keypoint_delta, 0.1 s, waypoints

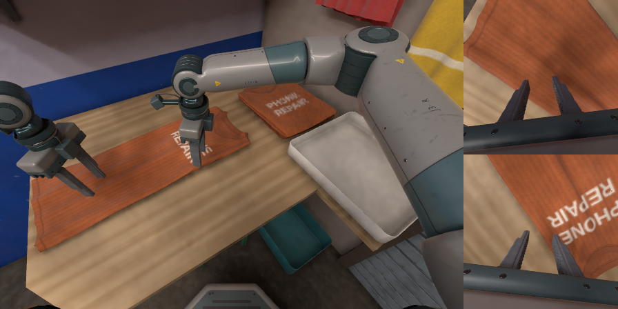R -99 482 398, -5 100 0, 11 0 99, 48. L -379 482 298, 11 99 -2, 11 1 99, 48. Base. Head 0 50. Camera 1350, 0 77 64, 100 0 0

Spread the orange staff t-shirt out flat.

R457501488485500507509499502 L509502570524499484500497489 B500500500 E498500
